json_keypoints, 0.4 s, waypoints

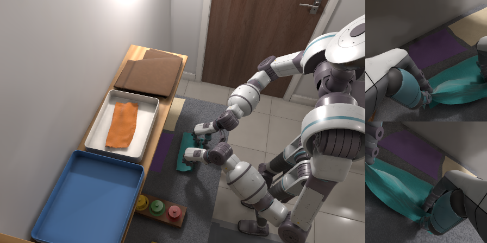R 480 -40 21, 1 3 -100, 100 -7 1, 10, tips 21 41 153, 29 71 155, 6 71 155. L 495 122 76, 5 -12 -99, -100 -4 -4, 0, tips 19 -48 153, 29 -63 155, 5 -62 154. Base. Camera 420 898 1522, 10 -57 -82, -97 -23 4
{"right": {"points": [479.1, -43.5, 140.7, 465.4, -38.7, 20.7, 494.9, -40.9, 20.8], "thumb": [21.2, 41.2, 153.2], "index": [29.5, 71.5, 155.4], "middle": [6.0, 70.8, 154.6]}, "left": {"points": [489.6, 136.7, 195.0, 485.3, 121.5, 75.7, 505.2, 122.2, 76.5], "thumb": [19.0, -47.5, 153.5], "index": [28.9, -63.2, 155.1], "middle": [5.2, -61.8, 154.0]}, "base": [0.0, 0.0, 0.000]}

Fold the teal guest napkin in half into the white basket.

{"right": {"points": [477.1, -44.2, 137.2, 468.6, -39.7, 17.2, 488.6, -40.9, 17.4], "thumb": [21.3, 49.1, 153.5], "index": [29.4, 68.6, 155.0], "middle": [6.0, 62.9, 154.7]}, "left": {"points": [490.1, 136.5, 195.2, 485.7, 121.4, 75.9, 505.7, 122.1, 76.7], "thumb": [25.3, -79.9, 139.7], "index": [28.7, -40.6, 145.1], "middle": [6.5, -52.4, 149.0]}, "base": [-0.1, -0.1, 0.000]}
